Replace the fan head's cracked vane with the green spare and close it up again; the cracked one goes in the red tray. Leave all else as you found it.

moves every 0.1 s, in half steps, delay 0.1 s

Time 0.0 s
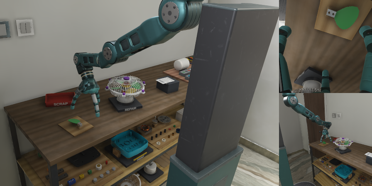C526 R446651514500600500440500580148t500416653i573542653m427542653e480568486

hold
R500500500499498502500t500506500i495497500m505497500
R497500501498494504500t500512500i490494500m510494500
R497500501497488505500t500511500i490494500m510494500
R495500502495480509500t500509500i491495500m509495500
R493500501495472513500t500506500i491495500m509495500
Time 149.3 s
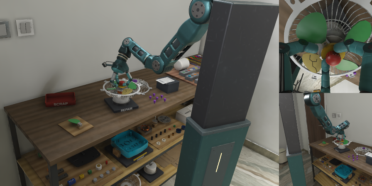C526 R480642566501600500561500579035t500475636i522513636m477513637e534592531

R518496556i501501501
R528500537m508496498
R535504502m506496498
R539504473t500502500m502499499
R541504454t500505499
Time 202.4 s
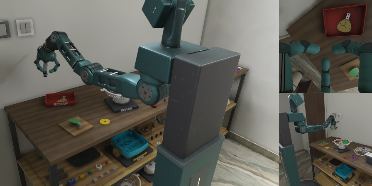C526 R380625551485598513594519471028t500478636i520511636m481511636e452600501

R450500405501472498500
R451502401501472498500
R454502400501470498500
R459500400502470496500
R461498400501470498500
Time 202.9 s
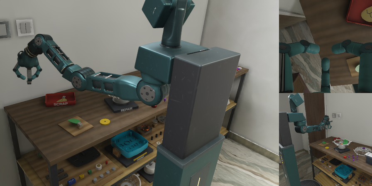C526 R366626525483598510599517498028t500478636i520511636m481511636e445603490

R465498397501470498500
R470500395501470498500
R473500394501470498500
R476500393502470496500
R480500393502470496500
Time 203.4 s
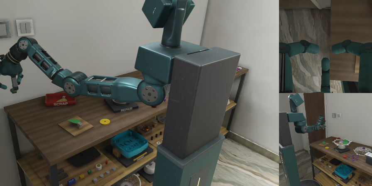C526 R358625497483598507595515526028t500478636i520511636m481511636e439604477

R485500393501470498500
R488500391501470498500
R493500391501470498500
R494500392501470498500
R499500392502470496500
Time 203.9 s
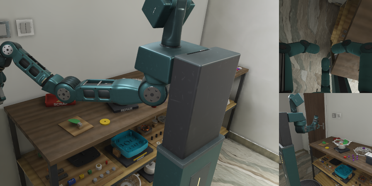C526 R355625467483598505585512551028t500478636i520511636m481511636e435604464

R503498392502470496500
R508498392501470498500
R511500394501470498500
R514500393502470496500
R519500393502468496500
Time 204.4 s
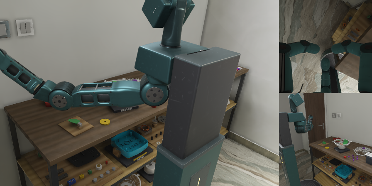C526 R357626436485599502565509575028t500478636i520511636m481511636e434603446

R523498393501468498500
R527500395501470498500
R530500396502470496500
R535500396502468496500
R538498398502468496500
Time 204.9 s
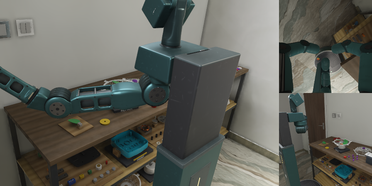C526 R363626410487599500544506590028t500478636i520511636m481511636e435603435

R542500400502468496500
R545500402501470498500
R552500403501468498500
R550500411502470496500
R532500447501482498500
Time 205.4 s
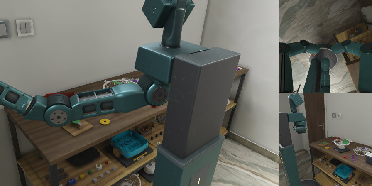C526 R376625383489599499516503599028t500478636i520511636m481511636e439602420

R510500480498494499500
R500500500
hold
hold
hold
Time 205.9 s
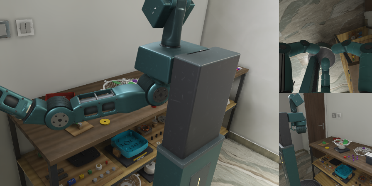C526 R380625376490599498508503600028t500478636i520511636m481511636e440601416

R525500464501486498500
R551500427504474497500
R565500407504468497500
R569498409501468498500
R572498416501468498500
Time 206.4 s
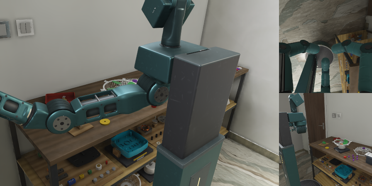C526 R389626364492600498493501600028t500478636i520511636m481511636e443601409

R571500422502466496500
R575500424502466496500
R579498424502468496500
R582500427502468496500
R585500431502466496500
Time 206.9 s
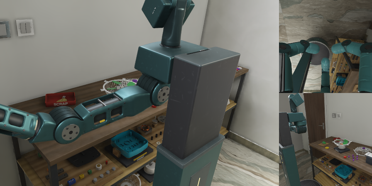C526 R409625343495600498463500593028t500478636i520511636m481511636e451599396

R589500435502466496500
R590498438502468496500
R593498442502468496500
R593500446502468496500
R589500453501468498500
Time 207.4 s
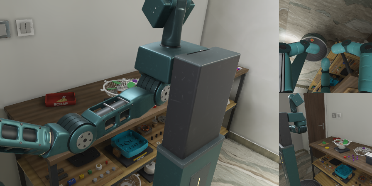C526 R433625326498600499436500577028t500478636i520511636m481511636e462597384

R579500459501472498500
R558500474501480498500
R538500483501488498500
R517500493501494498500
hold
